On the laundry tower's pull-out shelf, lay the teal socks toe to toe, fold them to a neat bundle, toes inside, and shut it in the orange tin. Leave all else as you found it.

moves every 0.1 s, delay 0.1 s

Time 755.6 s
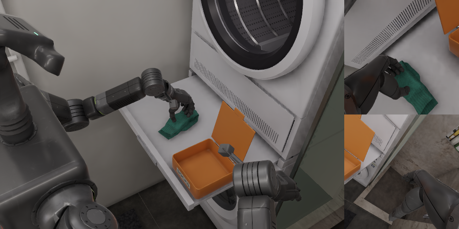C545 R561685360500600500583500556096t515488623i521606624m504606625r487607622l472604602e530658271 L512727473500600500414500450043t515482624i521424625m504425625r488424621l472422610e418707455

L499515499
L499510500
L498506500
Li500500501m500499501
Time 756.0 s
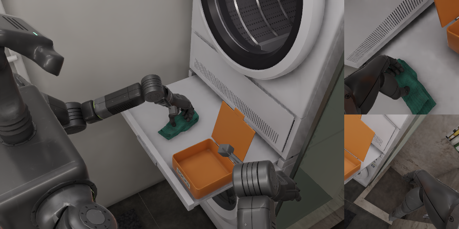C545 R560685360500600500583500556096t515488623i521606624m504606625r487607622l472604602e530658271 L512730472501600501414501450042t515482624i521425625m504425624r488425621l472422610e416708454

Lt500497500i500502501m500501501r500502500l500501500
L499505500t500495500i500504500m500504501r500504500l500503500
Li500506500r500504500
Lt500496500i500506500m500504500r500504500l500504500
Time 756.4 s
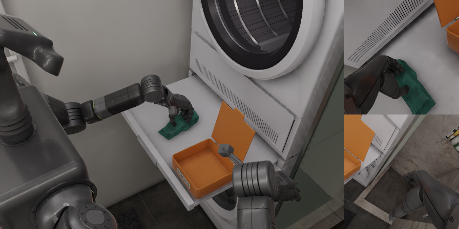C545 R561685360500600500583500556096t515488623i521606624m504606625r487607622l472604602e530658271 L512730472501600501414501450036t515479624i521428625m504428625r488428621l472424610e416708454

Lt500496500i500505500m500504500r500504500l500504500
Li500506499m500504500r500504500l500504500
Lt501496500i500506500m500504501r500504500l500505500
Lt501496500i500505500m500504501r500504500l500505500
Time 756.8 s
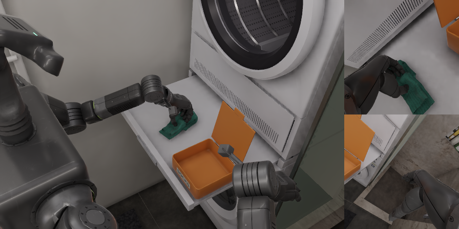C545 R561685360500600500583500556096t515488623i521606624m504606625r487607622l472604602e530658271 L512730472501600501414501450028t514476624i521434625m504433625r488433621l472430610e416708454

Lt501495500i500505500m500504501r500504500l501506500
Lt500495500i500506500m500504500r500504500l501506500
Lt500495500i500506500m500505500r500504500l500506500
Lt500494500i500506500r500504500l500506500
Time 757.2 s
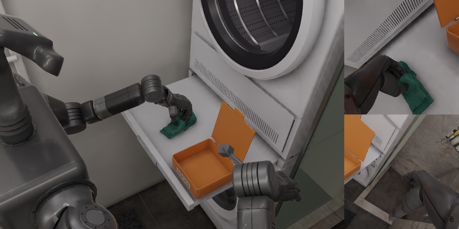C545 R561685360500600500583500556096t515488623i521606624m504606625r487607622l472604602e530658271 L512730472501600501414501450020t515473625i521439626m504437625r488438621l473437610e417708454

Lt500494500i500507500m500504501r500504500l500506500
Lt500493499i500507499m500504500r500504500l500506500
Lt500492499i500508499m500505500r500504500l500506499
Lt500497499i500508499m500505500r500504500l500506499
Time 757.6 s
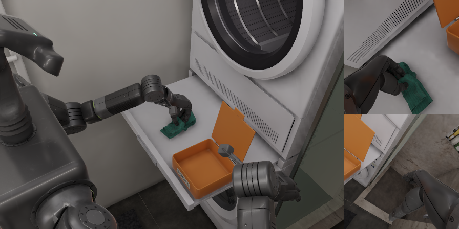C545 R561685360500600500583500556096t515488623i521606624m504606625r487607622l472604602e530658271 L512730472501600501414501450012t515470625i522445626m504442625r488442621l472445609e417708454

Lm500505500r500504500l500506500
Li499502499m500506500r500505500
Lt501488497i499506498m500502499r500508500
Lt502474492i498513495m500504497
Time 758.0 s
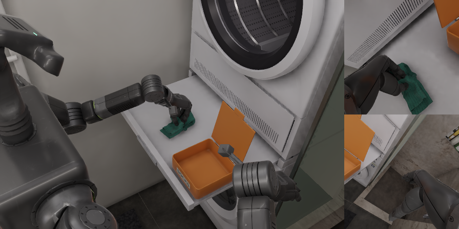C545 R561685360500600500583500556096t515488623i521606624m504606625r487607622l472604602e530658271 L512730472501600501414501450010t515471625i521448626m504445626r487448622l472451610e417708454

Lt504462484i498520491m501507495
Lt505462482i498522489m501508496
Lt505463482i498523489m501508496
L498503501
L498499501
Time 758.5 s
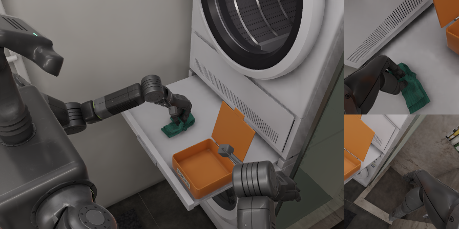C545 R560685360500600500583500556096t515488623i521606624m504606625r487607622l472604602e530658271 L512730472501600501414501450004t515466624i521447626m505446624r487451622l472451609e417708454

L497490500t504464482i497525488m500509496
L495480498
L493471497499500502500
L491466495498500503500
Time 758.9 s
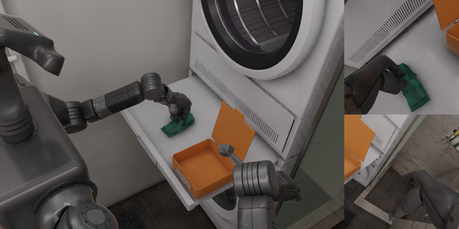C545 R561685360500600500583500556096t515488623i521606624m504606625r487607622l472604602e530658271 L511725472500600500414500450003t515464624i522446627m505445625r487452622l472451609e418707456

L489464494497500505500
L488467492496500506500
L490475494497500506500
L493484496498500504500
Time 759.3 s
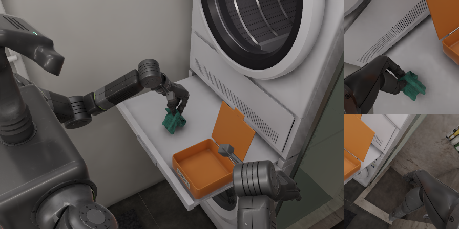C545 R561685360500600500583500556096t515488623i521606624m504606625r487607622l472604602e530658271 L507713469494600496414493450003t515464624i522446627m505445625r487452622l472451609e423703459

L496492498
L497497499499500501500
hold
hold
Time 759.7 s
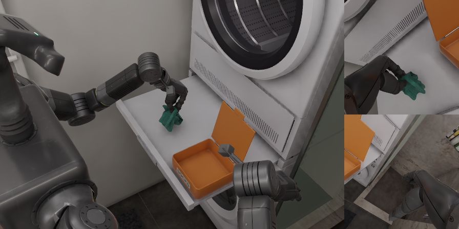C545 R561685360500600500583500556096t515488623i521606624m504606625r487607622l472604602e530658271 L505710468491599495414489450003t515464624i522446627m505445625r487452622l472451609e424702459

hold
hold
hold
hold
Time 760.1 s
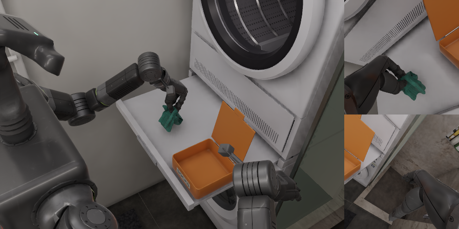C545 R561685360500600500583500556096t515488623i521606624m504606625r487607622l472604602e530658271 L506710468491599495414489450003t515464624i522446627m505445625r487452622l472451609e424702459

hold
hold
hold
hold
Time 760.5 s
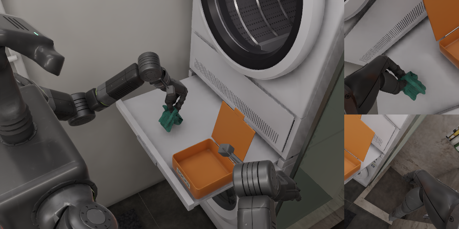C545 R561685360500600500583500556096t515488623i521606624m504606625r487607622l472604602e530658271 L506710468491599495414489450003t515464624i522446627m505445625r487452622l472451609e424702459

L502502502499500501500
L505507504498500503500
L511514508497500505500
L516519511496500507500
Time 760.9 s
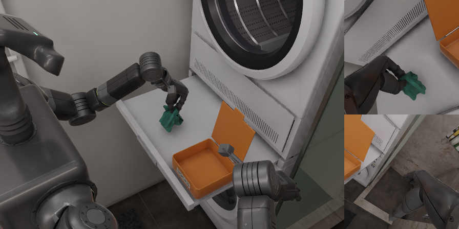C545 R561685360500600500583500556096t515488623i521606624m504606625r487607622l472604602e530658271 L507712469488599493415486450003t515464624i522446627m505445625r487452622l472451609e426701459

L520522514496500507500
L521521516497500506500
L521520516498500504500t505465483
L520518515498500502500
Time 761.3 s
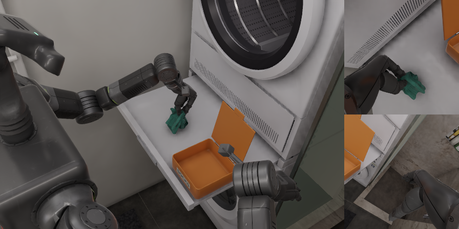C545 R561685360500600500583500556096t515488623i521606624m504606625r487607622l472604602e530658271 L515720474479597488416476451003t515463624i522446627m505445625r487452622l472451609e434698459

L518515513499500501500
L516513512m500511496r500501500
L512509509m500511495
L507506506t504466484
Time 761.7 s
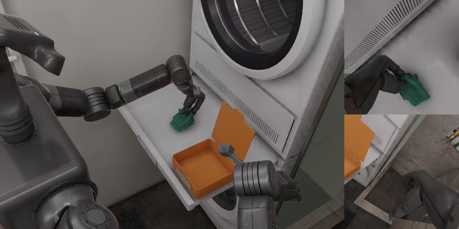C545 R561685360500600500583500556096t515488623i521606624m504606625r487607622l472604602e530658271 L522726479477596487417473451002t515463624i522446627m504445626r487452622l472451609e440695458

L503502504t503476490i498517493m500505497r500496500l499495500
L501501502t501496498i499498499m500494499r500490500l499488501
L502500502t500510501i499489499m500488500r499481500l500482500
L502500502t499513501i498486499m500487500r500486500
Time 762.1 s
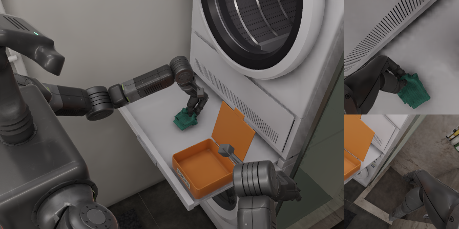C545 R561685360500600500583500556096t515488623i521606624m504606625r487607622l472604602e530658271 L524728481477597487417474451006t516463624i522443627m504442625r487446622l471443610e441694458

L503499503t499514501i499487498r501492499l501494499
L502498503t500505500i500499499m500501500r501500500
L501493502t500506500i500499500m500499500r500496500l501495500
L500486502t500511499i500494500m500493500r500490500l500489500
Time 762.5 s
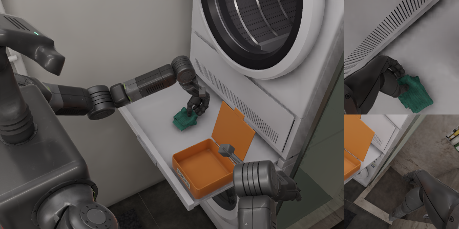C545 R561685360500600500583500556096t515488623i521606624m504606625r487607622l472604602e530658271 L525727482477597487417474451028t515475624i521432625m504433625r488435622l472433609e442693458

L499478500501500498500t500517499i500487500m500486500r500486500l500485500
L496474498502499497500t500514500i500484500m500484500r500484500l500484500
L490479493504498494500t500513500i500483500m500483500r500483500l500485498
L486486490506497491500t500513501i500483500m500483500r500483500l500486496
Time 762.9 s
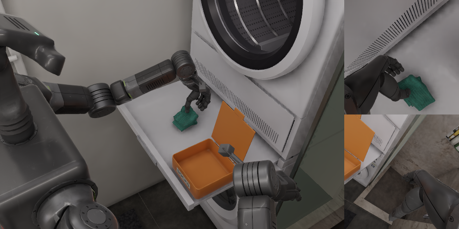C545 R561685360500600500583500556096t515488623i521606624m504606625r487607622l472604602e530658271 L525720481480597489416477450060t515492624i521417625m504417625r488418622l472414610e441693459

L482493488507496488500t500513500i500485500m500485500r500486500l500488495
L482495488507496488500i500491500r500490500l500492497
L485498489506497490500
L490498492504498493500
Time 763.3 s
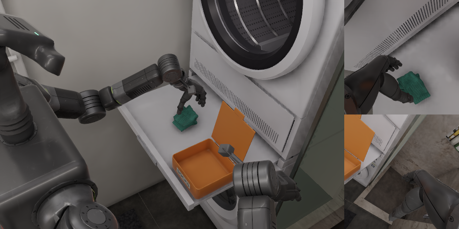C545 R561685360500600500583500556096t515488623i521606624m504606625r487607622l472604602e530658271 L520717477495600497417495445091t515506624i521399626m504400626r488400622l472400605e429701458

L495499496
hold
hold
hold
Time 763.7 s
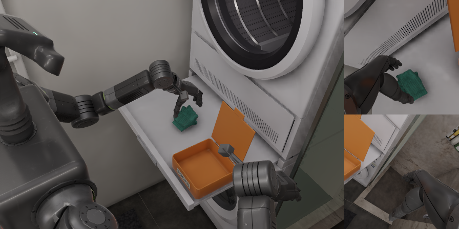C545 R561685360500600500583500556096t515488623i521606624m504606625r487607622l472604602e530658271 L518717475500600500418500443092t515507624i521399626m504400625r488399622l472400605e427703457

hold
hold
L498504501
L498510502
L498520504
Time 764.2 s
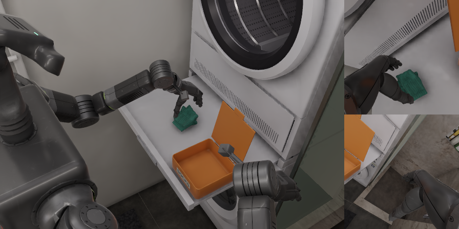C545 R561685360500600500583500556096t515488623i521606624m504606625r487607622l472604602e530658271 L518718476500600500417500444092t515507624i521399626m504400625r488399622l472400605e427703457

L498526505
L497528505
L498523503
L498516501
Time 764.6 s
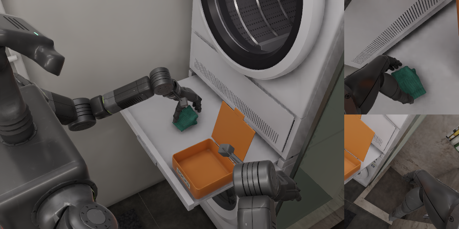C545 R561685360500600500583500556096t515488623i521606624m504606625r487607622l472604602e530658271 L518728477499600500417499444092t515507624i521399626m504400625r488399622l472400605e424706455

L499509500
hold
hold
hold
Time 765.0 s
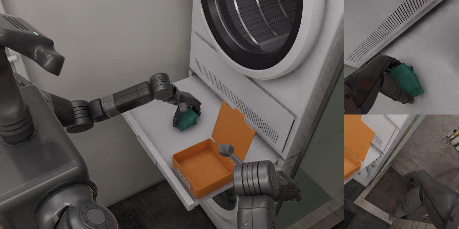C545 R561685360500600500583500556096t515488623i521606624m504606625r487607622l472604602e530658271 L518731477500600500417500444092t515507624i521399626m504400625r488399622l472400605e423706454

Lt500493500i500505500m500505500r500504500l500504502
Lt500488500i500511500m500511500r500510500l501509504
Lt500488500i500511500m500512500r500511500l501510504
Lt500488500i500510500m500512500r500511500l500511503
Lt500487500i500511500m500512500r500511500l500511501
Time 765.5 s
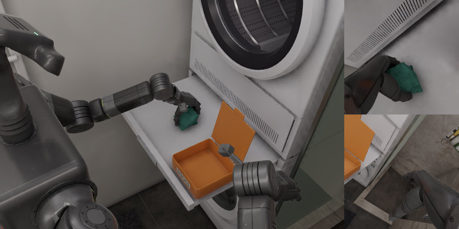C545 R561685360500600500583500556096t515488623i521606624m504606625r487607622l472604602e530658271 L518731477500600500417500444069t515495624i521411626m504411626r488410622l473409609e423706454

Lt500488500i500510500m500512500r500511500l500512500
Lt500490500i500511500m500512500r500512500l500510500
Lt500491500i500512500m500512500r500512500l500511500
Lt500492500i500506500m500506500r500506500l500504500
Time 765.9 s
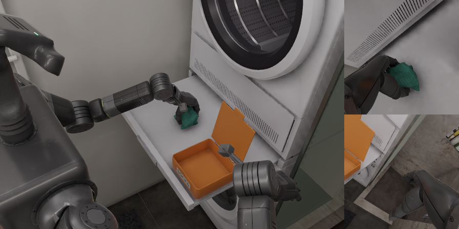C545 R561685360500600500583500556096t515488623i521606624m504606625r487607622l472604602e530658271 L518731477500600500417500444041t515481624i521424626m504426626r488424622l473424609e423706454

Lt500497500i500507500m500504500r500506499l500504500
Lt500497500
Lt501497499i500504499m500503499r500507500l500506500
Lt501492498i500505498m500504499r500508500l500507500
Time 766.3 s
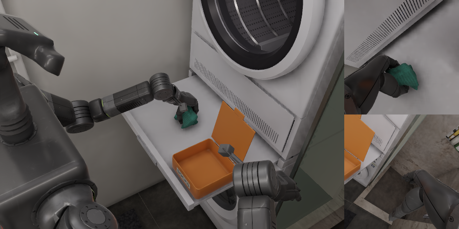C545 R561685360500600500583500556096t515488623i521606624m504606625r487607622l472604602e530658271 L518731477500600500417500444030t515476625i521432626m504432626r488432621l472430610e423706454

Lt501489498i500506499m500505499l500506500
L499498500i500505499
L499495500i500504499l500502500
L499488500t500497500m500502500r500502500l500502500
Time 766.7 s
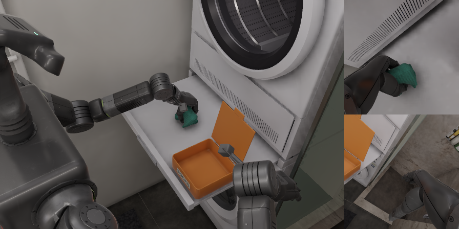C545 R561685360500600500583500556096t515488623i521606624m504606625r487607622l472604602e530658271 L518731477500600500417500444017t515469623i521436625m504436625r488439621l472437610e423706455

L499481500t500499500i500502500r500503500l500502500
L498473499t501500500l500502500
L497466496t501500500r500502500l500502500
L497462492i500501500r500502500
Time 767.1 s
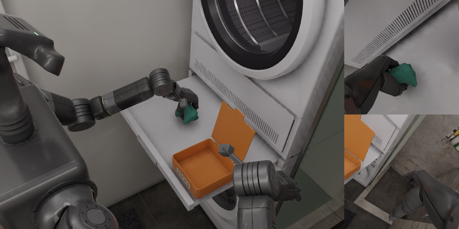C545 R561685360500600500583500556096t515488623i521606624m504606625r487607622l472604602e530658271 L517723477500600500417500443018t515470624i521437625m504437625r488441622l472439610e425704456

L497461490t499500500
L497466490
L497474493
L497485496
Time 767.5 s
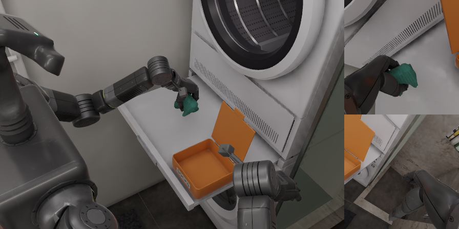C545 R561685360500600500583500556096t515488623i521606624m504606625r487607622l472604602e530658271 L517710473500600500417500444020t515472624i521437625m504437625r488442622l472440610e429701458

L498493499t500499500
hold
hold
Lt500499500l500501500
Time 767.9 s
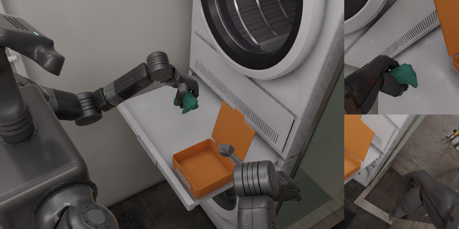C545 R561685360500600500583500556096t515488623i521606624m504606625r487607622l472604602e530658271 L516707473500600500417500444020t515472624i521437625m504437625r488442622l472441610e430701458

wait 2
L499498494
L498497485
L498495470
L498494458
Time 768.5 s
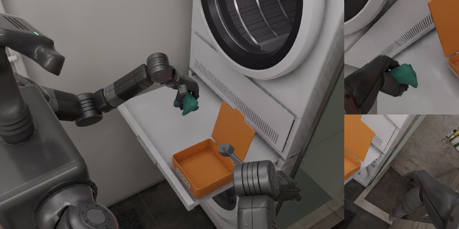C545 R561685360500600500583500556096t515488623i521606624m504606625r487607622l472604602e530658271 L516706467500600500418500443020t515472624i521437625m504437625r488442622l472441610e431702456

L500494450
L502494448500501500500e514504485
L506496448500503500500e515496495
L511498449500504500500e516487505
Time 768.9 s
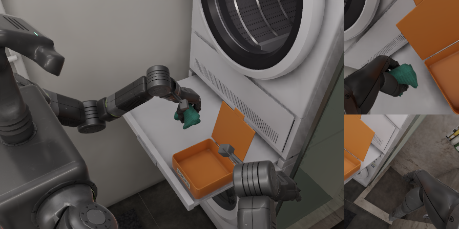C545 R561685360500600500583500556096t515488623i521606624m504606625r487607622l472604602e530658271 L518704447500600500417500445020t515472625i521437625m504438625r488442622l472441610e436703451

L516501451500505500500e519480509
L519503452499506500500e523477508
L520503453499507500500e525476506
L518503455499507500500e526474504
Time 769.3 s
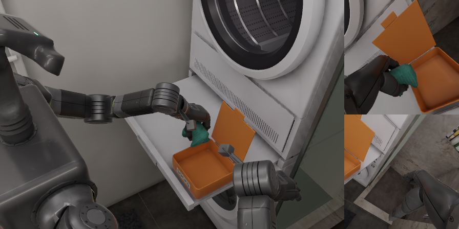C545 R561685360500600500583500556096t515488623i521606624m504606625r487607622l472604602e530658271 L525706428500600500413500451020t515472625i521437625m504438625r488442622l472441610e445695454

L514501466e521477503
L508501478499503500500e514482503
L503500490e508490502
L500499497
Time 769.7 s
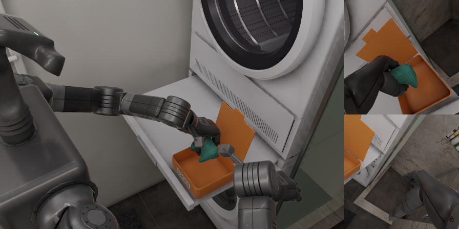C545 R561685360500600500583500556096t515488623i521606624m504606625r487607622l472604602e530658271 L529707418499600500410499456020t515472625i521437625m504438625r488442622l472441610e451687455

L499499500500500499500
hold
hold
hold
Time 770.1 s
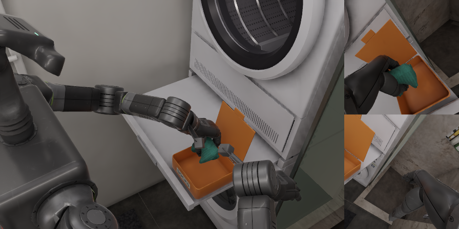C545 R561685360500600500583500557096t515488623i521606624m504606625r487607622l472604602e530658271 L529707418500600500410500456020t515472625i521437625m504438625r488442622l472441610e451687455

L498504501
L498510501
L498521501500499500500
L499530501
L499535500500499500500
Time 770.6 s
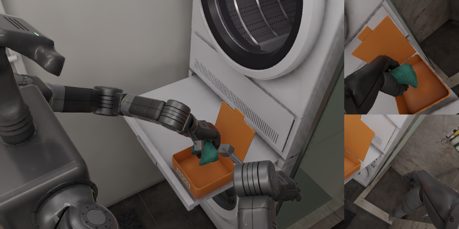C545 R561685360500600500583500556096t515488623i521606624m504606625r487607622l472604602e530658271 L529712418500600500411500455020t515472625i521437625m504438625r488442622l472441610e449690455

L499534501
L499530500
L499525501
L499518500
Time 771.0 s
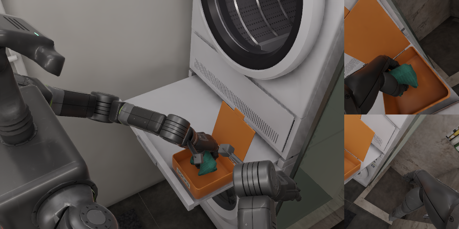C545 R561685360500600500583500556096t515488623i521606624m504606625r487607622l472604602e530658271 L530725418500600500411500455020t515472625i521437625m504438625r488442622l472441610e445695453

L498511501t500499500l500499500e498501500
Lt500507501i500492502m500492502r499491502l499491502
L499500501500499500500t500520501i500478502m500483502r499477502l498477501
L499499500t500528500i500470500m500470500r500465500l501471498
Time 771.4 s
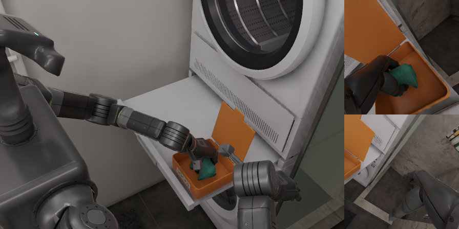C545 R561685360500600500583500556096t515488623i521606624m504606625r487607622l472604602e530658271 L529729418500600500411500455029t515476625i521432626m504433626r487437623l471435611e444696453

L499499500t500523499i500476498m500477499r501474499l502477496
Lm500483498l501484496
Lm500493499r500493498l500492497
Ll500495498
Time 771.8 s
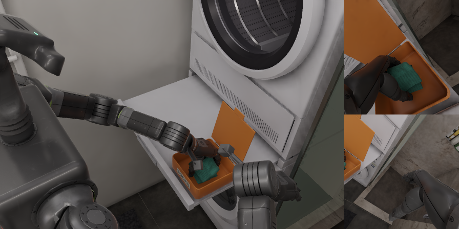C545 R561685360500600500583500556096t515488623i521606624m504606625r487607622l472604602e530658271 L529730418500600500411500454083t515502625i521404625m504405625r488407623l472406607e444696453

Lr500497499
hold
hold
L499495500
L499491500
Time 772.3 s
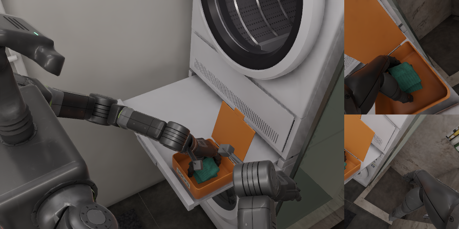C545 R561685360500600500583500556096t515488623i521606624m504606625r487607622l472604602e530658271 L529730418500600500411500454085t515503625i521403625m504403625r487403621l472402606e444696453

L499482500
L499475500
L499468500500501498500
L498466500501501497500
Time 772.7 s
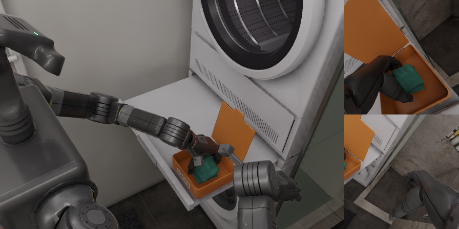C545 R561685360500600500583500556096t515488623i521606624m504606625r487607622l472604602e530658271 L530722418500600500411500454085t515503625i521403625m504403625r487403621l472402606e446693454

L498459500503501494500
L498454500505501492500e509484508
L498450500505502490500e510482509
L500448502506502489500t500498500i500504500m500503500r500504500l500512504e510481509
